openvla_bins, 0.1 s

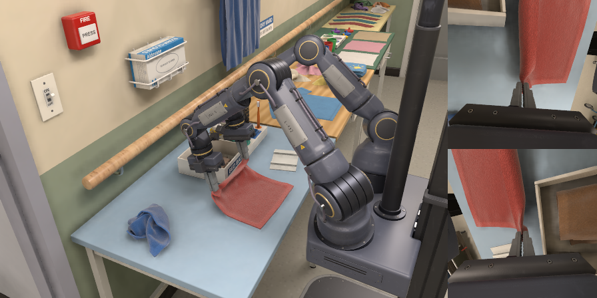R 77 24 1442, 26 89 37, -81 -1 59, 3. L -33 125 1284, 26 89 36, 80 1 -59, 3. Base. Camera 830, -4 -86 -50

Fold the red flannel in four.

128 128 128 128 128 128 0 128 128 128 128 128 128 0 128 128 128
